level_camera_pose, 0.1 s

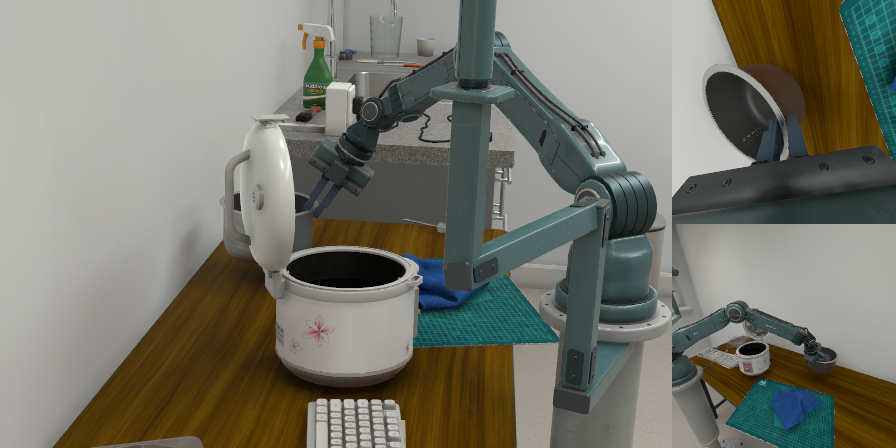R -29 551 1956, -52 85 10, 83 53 -16, 11. Camera 1444, 1 28 96, 100 -2 0
R493638739448585510583553484011

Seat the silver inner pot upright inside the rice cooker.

R494636738447584508583554486000
